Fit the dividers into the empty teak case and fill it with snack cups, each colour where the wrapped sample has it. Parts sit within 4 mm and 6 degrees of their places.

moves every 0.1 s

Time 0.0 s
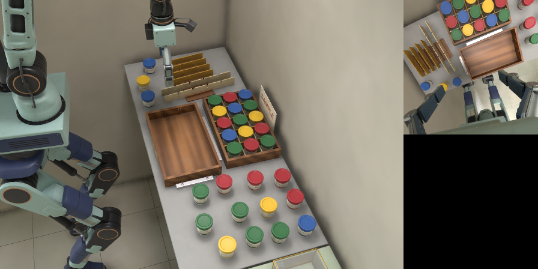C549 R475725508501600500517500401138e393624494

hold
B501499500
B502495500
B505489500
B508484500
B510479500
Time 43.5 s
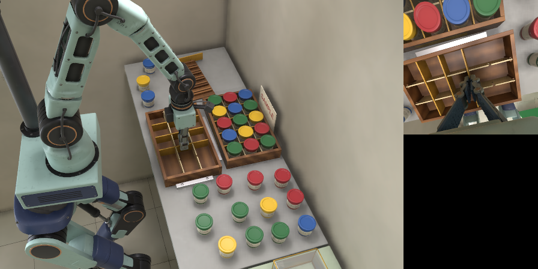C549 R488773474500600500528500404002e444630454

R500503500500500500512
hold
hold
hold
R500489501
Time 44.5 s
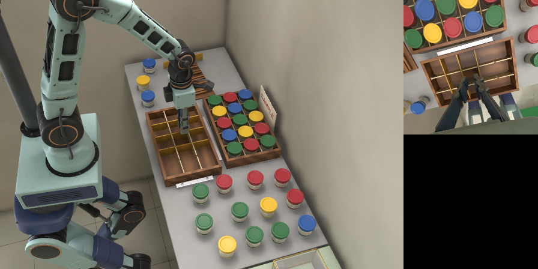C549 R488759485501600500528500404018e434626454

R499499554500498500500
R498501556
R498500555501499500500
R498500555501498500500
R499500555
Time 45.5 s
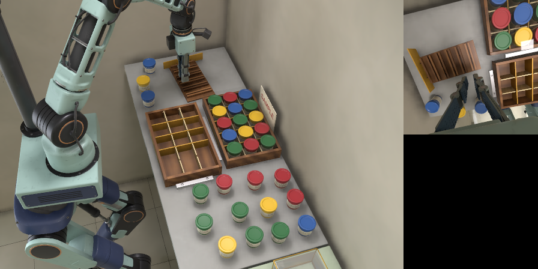C549 R487759545500600500533500406018e447641483

R499500556
R499500555
R499502554501499499500
R499504554501498499500
R499509546501498500500
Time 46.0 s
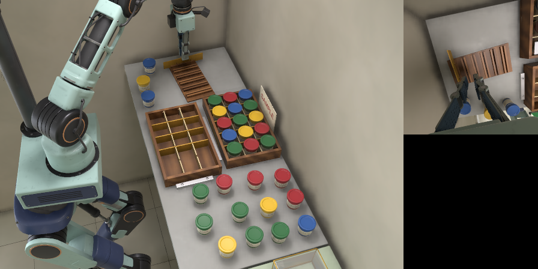C549 R486759576500600499536499407018e450658502

R499516534
R500515519
R501508508
hold
hold
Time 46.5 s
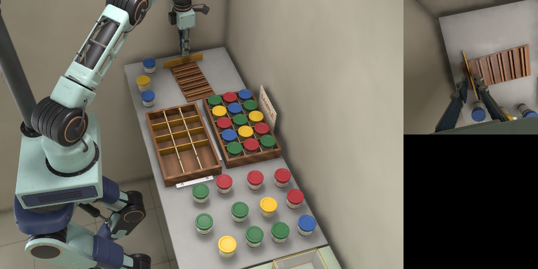C549 R486765586500600500537500407018e451669509

hold
R498509499
R497519499
R497521499
R499517500
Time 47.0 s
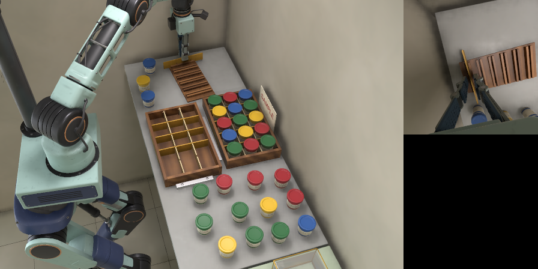C549 R485771585500600500537500407018e451670510

R500510500
hold
hold
hold
R500500500500500500482
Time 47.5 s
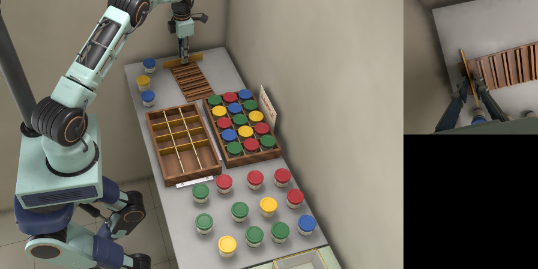C549 R485774585500600500537500407018e451671511

hold
hold
hold
hold
hold
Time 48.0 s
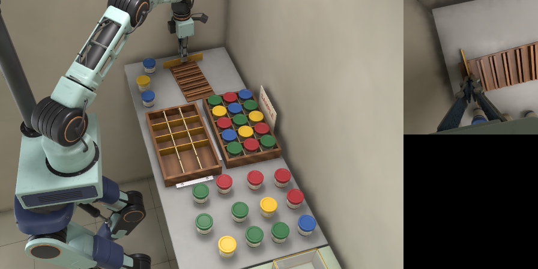C549 R485774585500600500537500407002e451671511

R500497500
R500483500
R500468499
R501464492
R501471483
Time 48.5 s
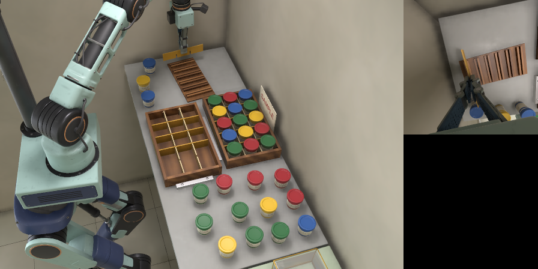C549 R485761583501600501537500407002e450665507

R502484468499500501500
R503494455499501501500e504469469
R503499449
R503499448499501501500
R503499449499502502500
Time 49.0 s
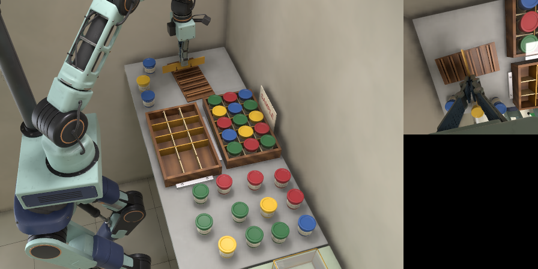C549 R486758560500600501536501407002e450648491

R503500448
R503500448499501501500
R503500448498501501500
R504500449498501502500
R504500448
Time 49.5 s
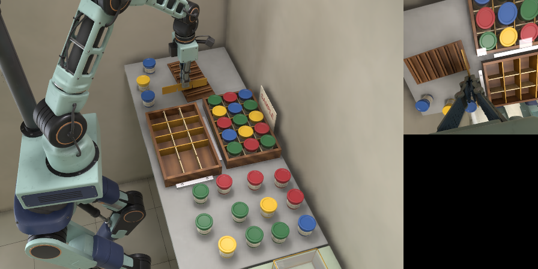C549 R488758532498600500533500406002e447637475

R503500447499501501500
R503500448499502501500
R504500449
R504500449499501501500
R504499448499501501500
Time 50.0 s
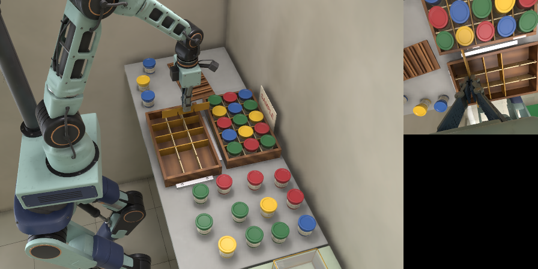C549 R490758500496600499531501405002e442630460

R503499449499502501500
R503500449
R504501448499501501500
R504501449499501501500
R503502451498501501500
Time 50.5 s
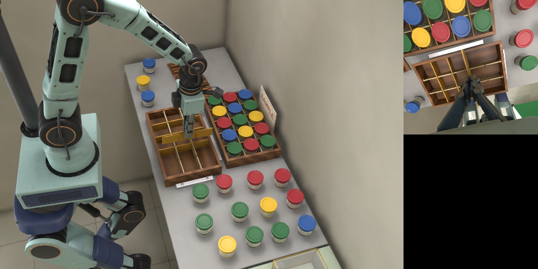C549 R492758471494600499528501404002e438627450

R502507460498501501500
R502511471499501501500
R501508485
hold
hold
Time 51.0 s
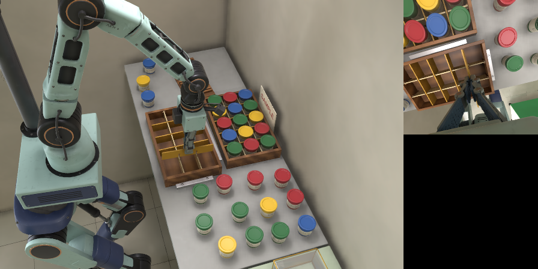C549 R492762461493600498528500404002e439627447

hold
R501502500
R501504500
R501506500
R500507500500500499500
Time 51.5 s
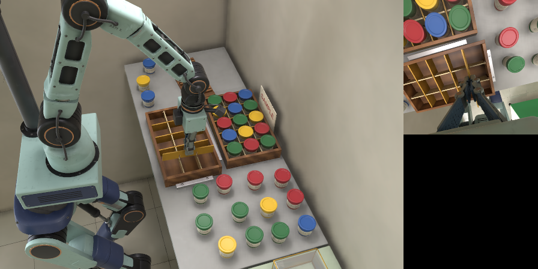C549 R492764461493600498528500404002e441628448

R501506501500500498500
R501504501500500498500
R500504500501500497500
R500505500501499497500
R500508500501500497500
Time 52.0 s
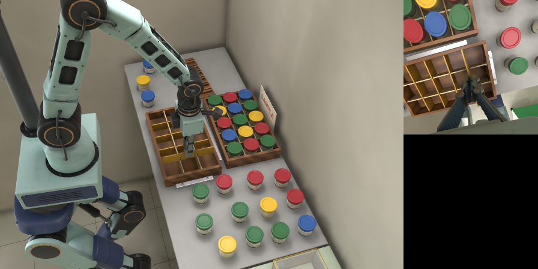C549 R492766461498600499528499404002e441628448

R499511500501500497500
R499513499
R499513499
R500511500
R500508500
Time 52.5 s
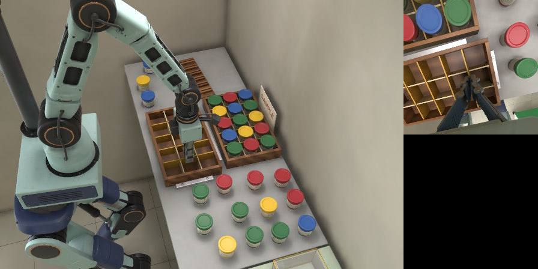C549 R492773461500600500528500404002e445629449

R500504500
hold
hold
R500502500500500499540
R500502500500500499540
R500501500500500500540
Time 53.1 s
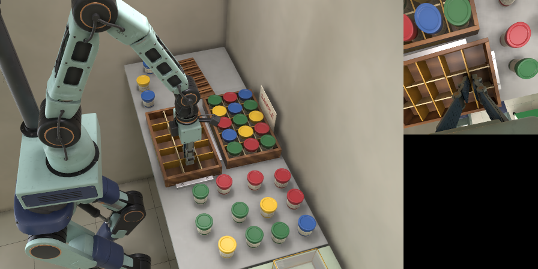C549 R492774461501600500528499404012e445630449

R500500500500500500540
R500500500500500500530
hold
hold
hold
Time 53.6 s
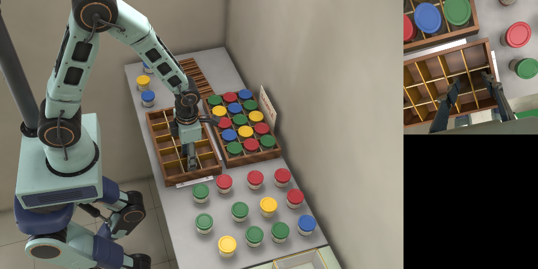C549 R492774461501600500528499404061e446630449

R500490500
R501473498500501500500
R503465491500507500500
R506469480500515500500
R510480469500522500500
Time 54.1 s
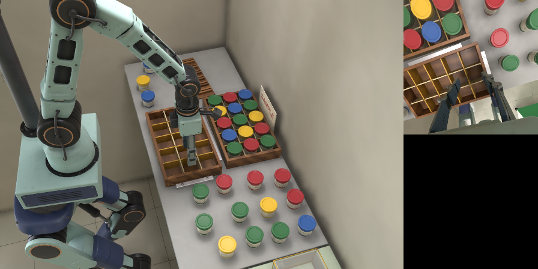C549 R493761456501600500517499401061e435626446

R512491460500527501500
R514498456500531501500
R514502455500532500500
R512505460500528500500
R509509469500521500500
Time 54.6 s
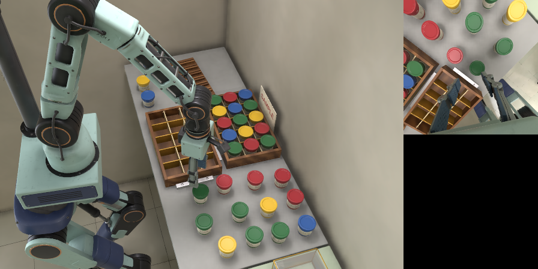C549 R499759435500600500467500406061e439627441

R505509480499513500500
R502505491499506499500
hold
hold
hold
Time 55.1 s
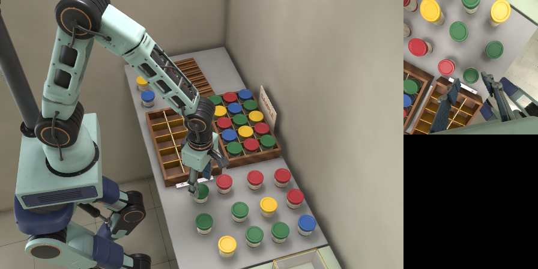C549 R501762428501600500452500413061e442628440

hold
R501509500
R501517500
R500519500
R500515500
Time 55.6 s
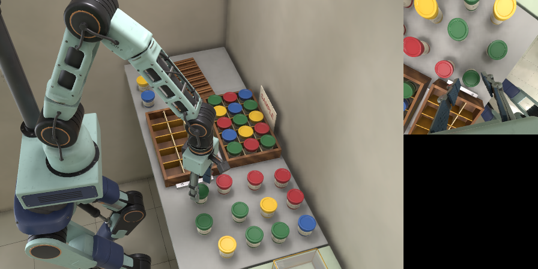C549 R502768428501600500452500412061e446630440

R499509500
hold
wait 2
R500500500500500500484
hold
hold
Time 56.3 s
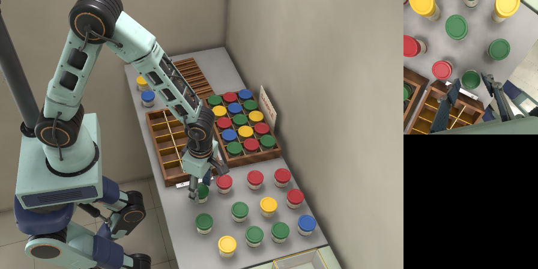C549 R501770428501600500452500412061e448631440

hold
hold
hold
hold
R500500500500500500495
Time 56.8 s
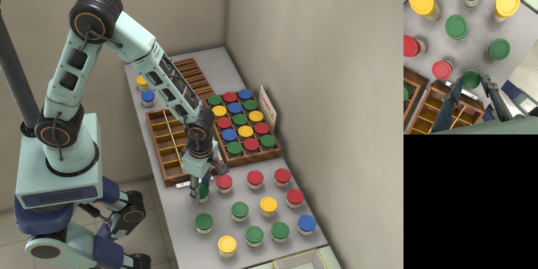C549 R501770428501600500452500412048e448631440

R500497500
R501482500
R500466501
R496463507
R492469516
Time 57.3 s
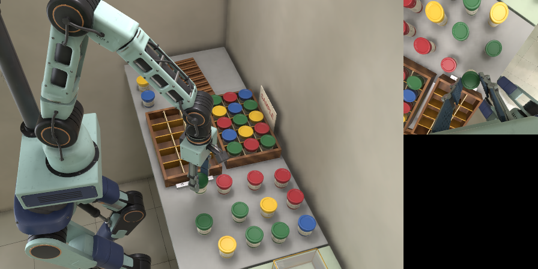C549 R500757430501600500452501412048e438627441

R486482531
R479493543
R476500548
R475501548
R475500548
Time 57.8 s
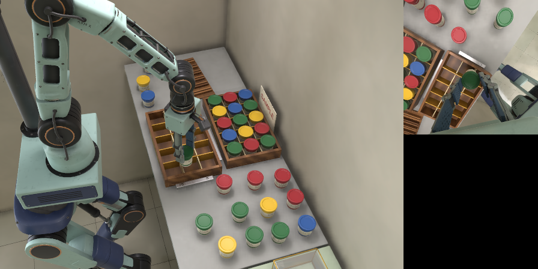C549 R489754454501600499452500412048e425623445

R476500548
R476501549
R477500548
R476500549
R476501549
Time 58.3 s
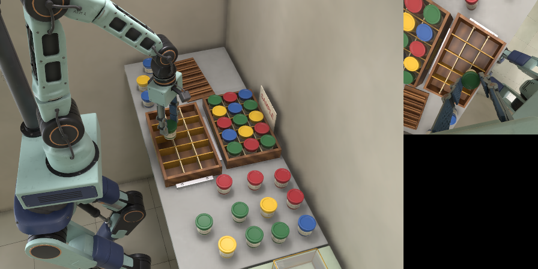C549 R476754481501600499452500412048e420623448

R476501549
R477500548501500501500
R480500542
R484501533
R492500518
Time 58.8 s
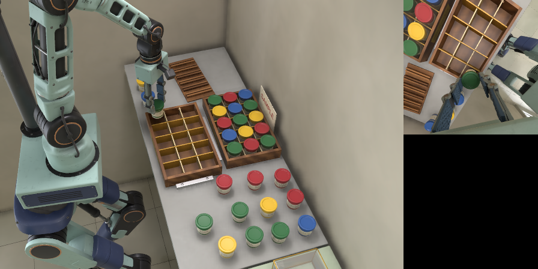C549 R465754503501600500452500412048e423624454

hold
R500500500
hold
R500502500
R500511501
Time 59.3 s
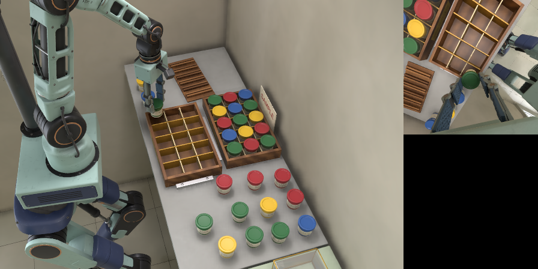C549 R465754504501600500452501412048e423624454

R500521501
R501526501
R500524501
R500518500
R500513500
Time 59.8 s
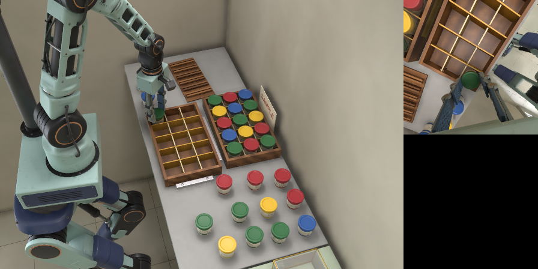C549 R465766504500600500452500412048e432627461

R500507499
R500502500
hold
hold
R500501500500500500513
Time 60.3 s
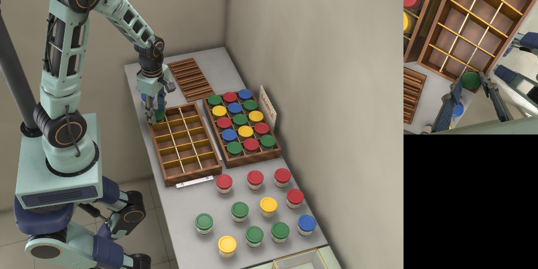C549 R465768504501600500452501412048e433627462

hold
hold
hold
hold
hold
R499492501
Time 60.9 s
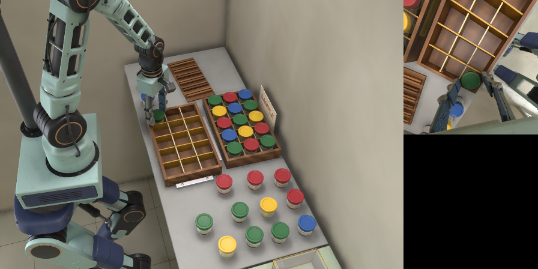C549 R465768504501600500452500412061e433628462

R499478503
R496474512
R490482525
R485492537
R482498545
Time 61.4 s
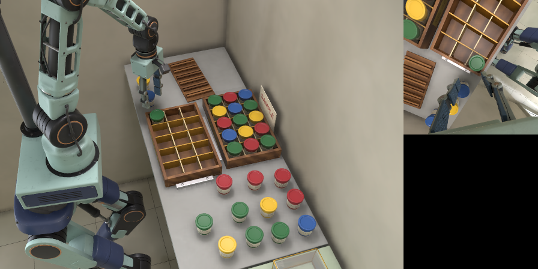C549 R460759517501600500452501412061e428626461

R483504541
R487510532
R492509520
R497504507
R499501501
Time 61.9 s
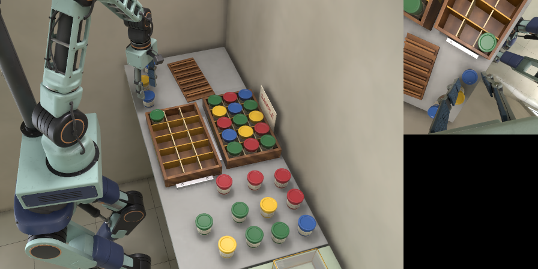C549 R455762529501600500452500412061e432630471

hold
R500500500
R500504501
R500513503
R500518504
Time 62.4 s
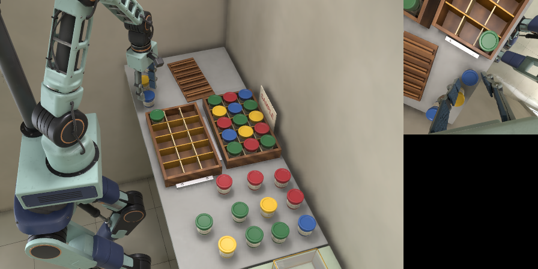C549 R455766530501600500452500412061e433631473

R500517502
R500512500500500500500
R500506500
hold
hold
hold
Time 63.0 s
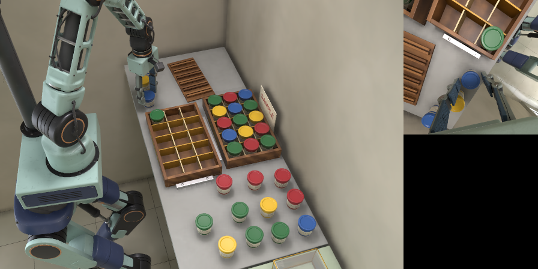C549 R455770530501600500452500412061e435633477

R500500500500500500484
hold
hold
hold
R500490500
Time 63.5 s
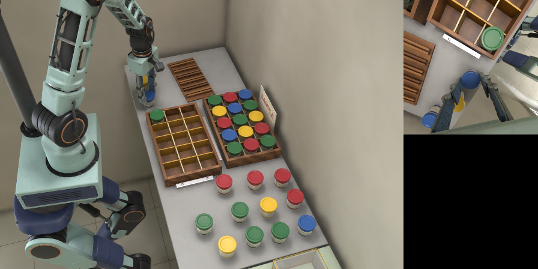C549 R455770530501600500452500412048e435633477

R500474500
R502464497500500500496
R507464491
R514474482
R523487471
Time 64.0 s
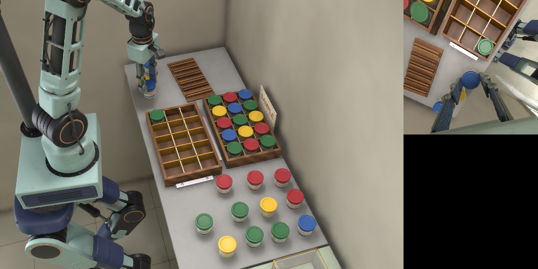C549 R457755528501600501452501412048e429627465

R529497462
R532500460
R532501460
R531501460
R529501463
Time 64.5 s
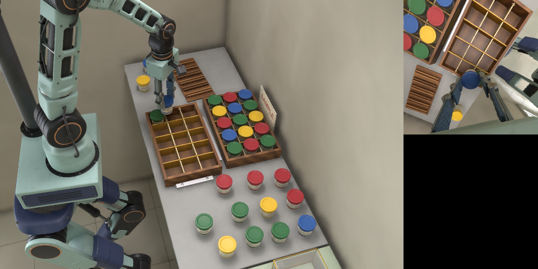C549 R475754504500600500452500412048e429625457

R525500469
R516500479
R507500491
hold
hold
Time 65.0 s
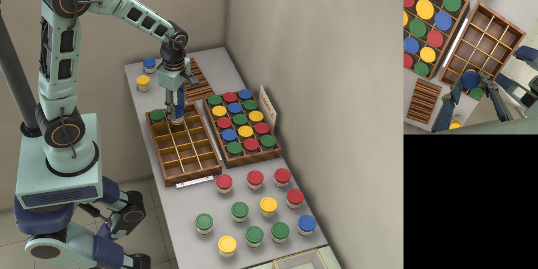C549 R482754495500600500452500412048e430625455

hold
R500512500
R500523500
R500528500
R499525500501500499500
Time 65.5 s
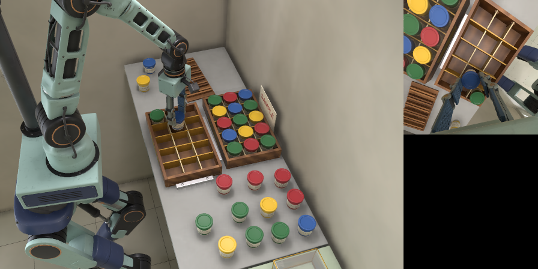C549 R482762495500600500452500412048e436627458

R499520500
R500514500
R500506500
hold
hold
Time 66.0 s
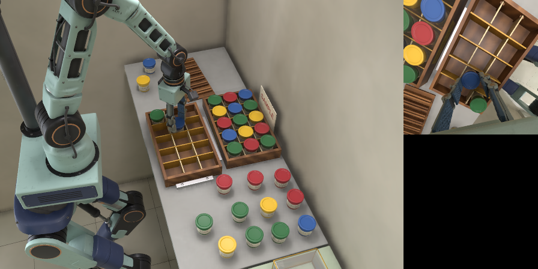C549 R482768495501600501452501412048e439629460

R500501500500500501513
hold
hold
R500500500
R499492501
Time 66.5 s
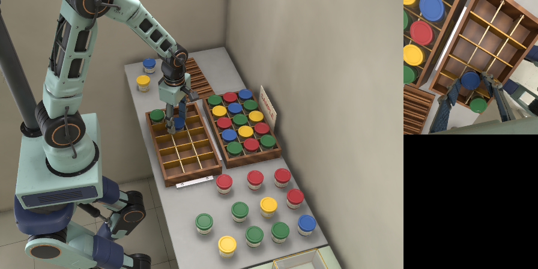C549 R482768495501600501452501412061e440629460

R498478503
R493473512
R485482525
R478492536
R474497542499500500500
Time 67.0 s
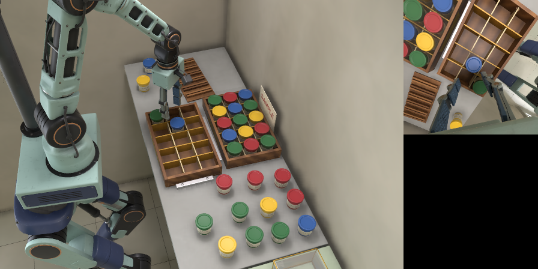C549 R476759505501600501452501412061e432627460

R472499544
R473500545
R472500546
R472500546e504508521
R472501545
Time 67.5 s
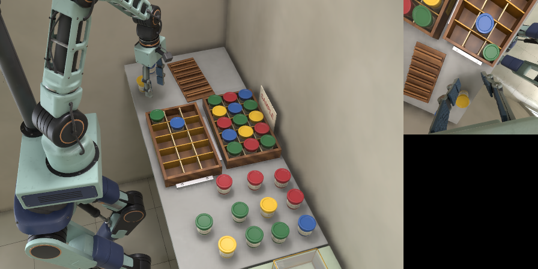C549 R461759530501600499452500412061e433630471

R472502545
R475504540
R481509530
R489509518
R495504508
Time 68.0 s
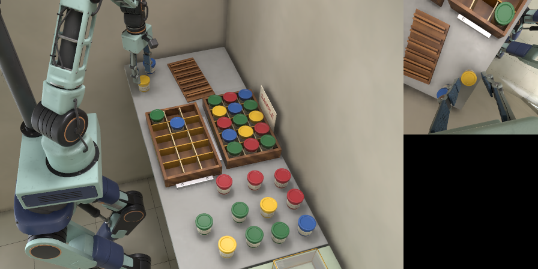C549 R449762549501600499452500412061e433636483

hold
R500500500
hold
R500505501
R500512503
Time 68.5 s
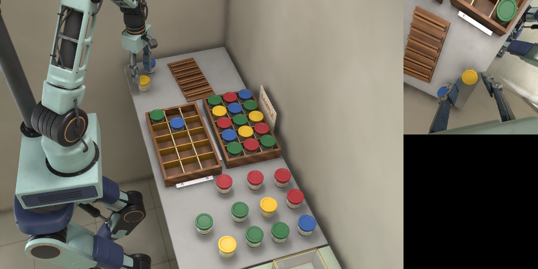C549 R449763550501600500452501412061e434636484

R500517504
R500518503
R501513501
hold
R500501499
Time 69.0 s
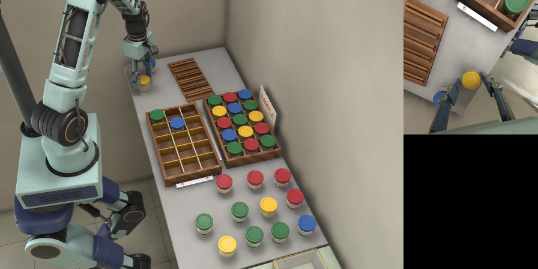C549 R449770551501600500452500412061e435639489

hold
hold
R500500500500500500484
hold
hold
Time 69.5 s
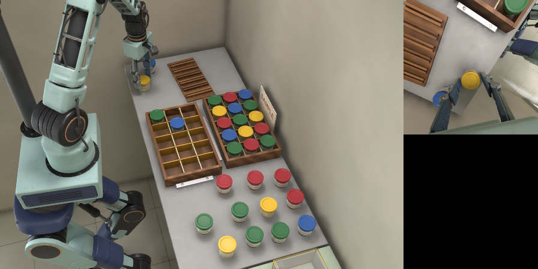C549 R449770551501600500452500412052e435639488

hold
hold
hold
R500491501500500500495
R500476501
R501466497
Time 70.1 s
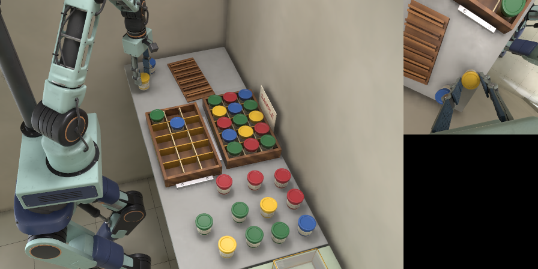C549 R449765551501600500452501412048e434637486

R503465491
R506474482
R511486469
R514495459
R515499454
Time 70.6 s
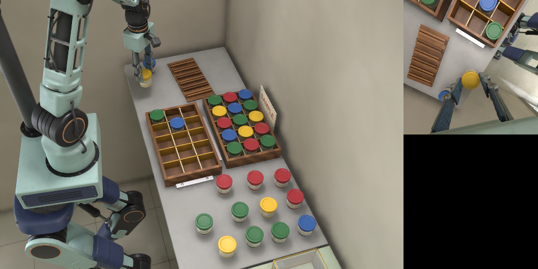C549 R453753538501600501452501412048e430629472

R515501454
R516501454
R516500454
R516500454
R516501454
